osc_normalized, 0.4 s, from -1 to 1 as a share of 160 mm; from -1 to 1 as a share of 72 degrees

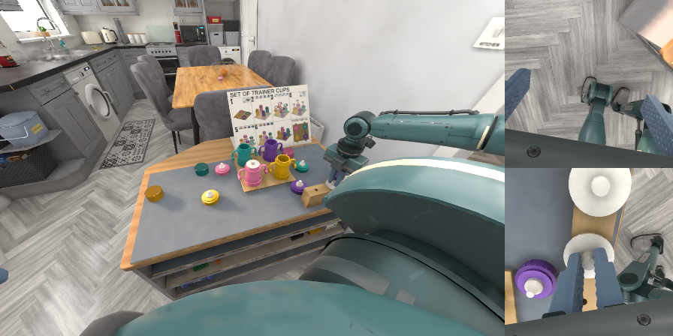R 239 -526 98, 0 0 -100, -100 2 0, 12. L 419 279 199, -1 1 -100, 11 -99 -1, 110. Base. Head -38 41. Camera 95 -52 512, 59 -47 -66, -62 -78 0

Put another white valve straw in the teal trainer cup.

[0.014, 0.006, 0.391, 0.000, 0.000, 0.000, 0.99, 0.000, 0.000, 0.000, 0.000, 0.000, 0.000, -1.00, 0.000, 0.000, 0.000, 0.000, 0.000]
